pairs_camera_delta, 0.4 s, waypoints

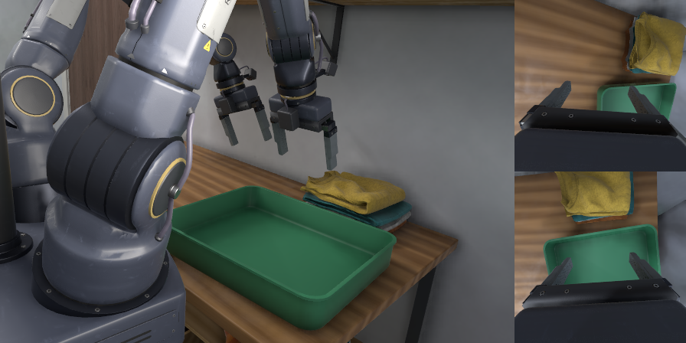R 95 -33 792, 18 82 54, 72 26 -64, 108. L -19 -84 1017, 32 91 25, 71 -5 -70, 109. Base. Camera 392, 8 -95 -30

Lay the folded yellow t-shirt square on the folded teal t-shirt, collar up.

R: position x=-11 y=+1 z=-20 rotation rx=-0.8 ry=-0.4 rz=+1.0 | L: position x=-25 y=+0 z=-11 rotation rx=+0.1 ry=+0.1 rz=+0.3 | base forward=+0 left=+0 turn_left=+0.0
